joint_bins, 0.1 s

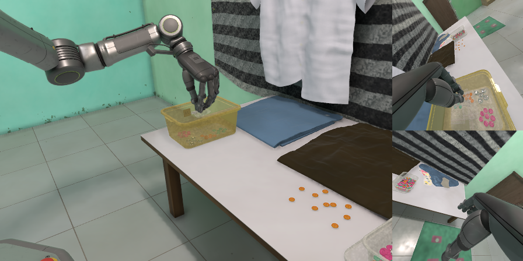R joints 28 67 123 62 -96 37, 567 -451 341, 0 0 -100, 100 0 0, 114, tips 18 -13 147, 25 124 148, 5 125 149, -15 125 145, -33 123 122. L joints 19 53 80 83 -81 -56, 596 532 103, 0 -1 -100, -57 82 -1, 0, tips 17 -46 150, 25 -61 150, 4 -56 149, -15 -57 145, -32 -60 130. Torso joints 292. Camera 416 -403 454, 16 90 -41, 98 -21 -8

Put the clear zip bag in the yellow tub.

128 128 128 128 128 128 255 128 128 128 128 128 128 128 128 128 128 128 128 128 128 128 127 124 123 124 131 125 0 128 128 128 128 128 128 128 128 128 128 128 128 128 128 128 128
